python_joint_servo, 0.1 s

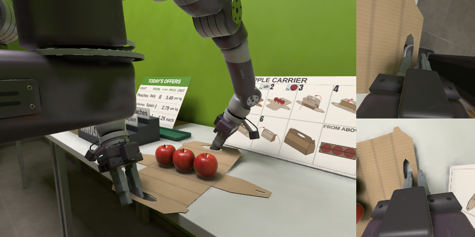R joints 0 74 19 47 46 44 -128, 587 -77 24, 8 50 -86, 99 3 11, 15. L joints -39 22 88 72 120 32 -168, 211 -65 2, -11 -50 -86, -99 -2 14, 25. Torso joints 832. Base. Camera -85 -437 277, 77 61 -20, 62 -79 -1
right.servo_j([-0.002, 1.293, 0.337, 0.826, 0.801, 0.766, -2.238])
right.gripper.move(0.015)
left.servo_j([-0.683, 0.389, 1.527, 1.257, 2.096, 0.558, -2.931])
left.gripper.move(0.025)
torso.move(0.832)
base.move(0.000, 0.000, 0.000)

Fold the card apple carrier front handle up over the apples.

right.servo_j([-0.002, 1.293, 0.334, 0.826, 0.796, 0.769, -2.234])
right.gripper.move(0.013)
left.servo_j([-0.691, 0.419, 1.511, 1.246, 2.106, 0.560, -2.935])
left.gripper.move(0.026)
torso.move(0.831)
